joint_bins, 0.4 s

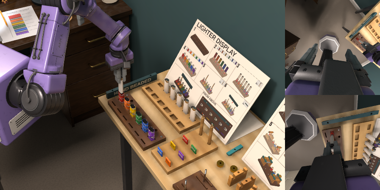R joints 146 -11 -2 109 28 -44 -61, 479 -219 139, 0 0 -100, 90 -44 0, 12. L joints 151 -3 36 84 8 -84 66, 491 17 324, 0 0 -100, 4 -100 0, 94. Torso joints 741. Base. Camera -503 -968 1225, 60 40 -69, 55 -84 0

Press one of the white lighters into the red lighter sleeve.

106 130 128 124 124 149 121 0 128 128 128 128 128 128 128 255 128 128 128 128
